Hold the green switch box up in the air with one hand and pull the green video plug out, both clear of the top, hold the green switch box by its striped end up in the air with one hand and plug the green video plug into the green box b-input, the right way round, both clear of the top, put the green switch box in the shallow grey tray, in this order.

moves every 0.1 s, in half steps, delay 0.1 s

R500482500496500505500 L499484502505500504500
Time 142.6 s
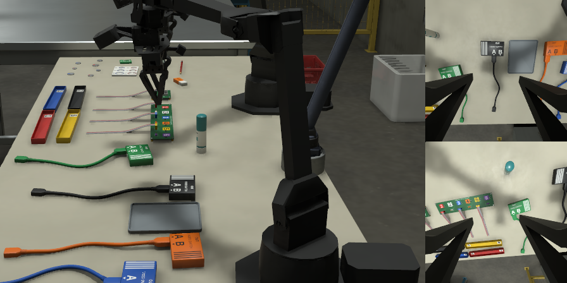C521 R475593630501600502499502400066 L476599562501600498497498400066

R497484503494506500500 L499492507505504504500
R491488508492516493500 L497504516505512507500
R484490512491526486500 L494514529509522511500
R477494520490534478500 L489524540511532515500
R474494520488540477500 L485528551515540519500
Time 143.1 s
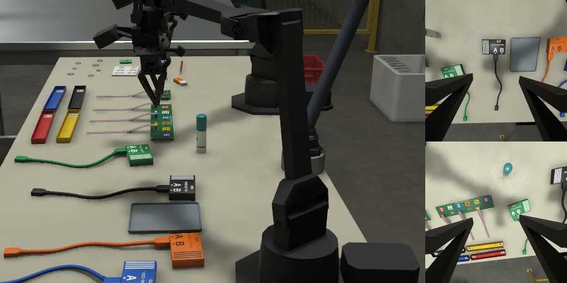C521 R475594631505600500493500400066 L475600563499600500493500400066

R476496519490542475500 L481526552517542520500
R480498517491542474500 L478526555519542521500
R484502518492540472500 L478526555519542521500
R484504518492540472500 L479526558520542520500
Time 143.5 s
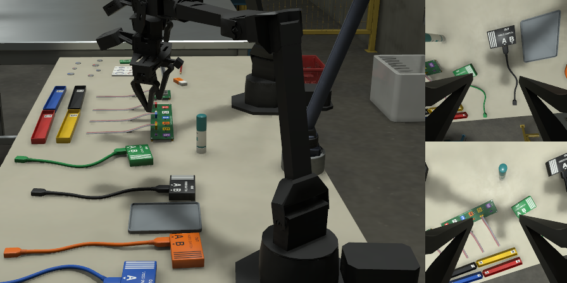C521 R471596634519598494471500404066 L472605571491599509471506404066

R484502518492540472500 L477526560520544520500
R484504518494540471500 L476524558520542520500
R484504518497540470500 L471524554519540521500
R484502518497540470500 L471524552519538521500
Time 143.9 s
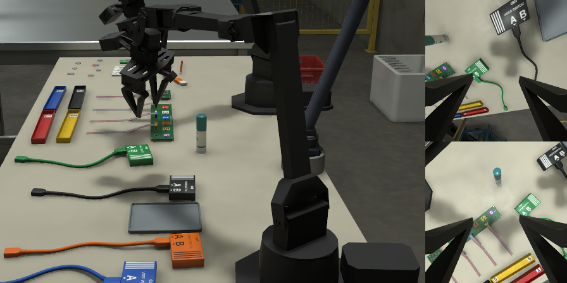C521 R469598637532594486451504413066 L468610579484596522448510415066

R486502517497540470500 L471524552520540520500
R486502517498540469500 L472526550520540520500
R486502517498540469500 L471530546520538520500
R486502517498538469500 L470532543520538520500
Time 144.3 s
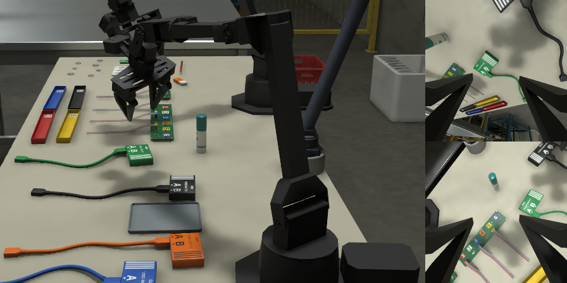C521 R466599639543587477435513425066 L464616588480592534429511431066

R483502517499538470500 L473536543520538520500
R483502517501538469500 L479544540521538518500
R483502517501538469500 L484550537521538518500
R483500517501538469500 L491554529521536518500
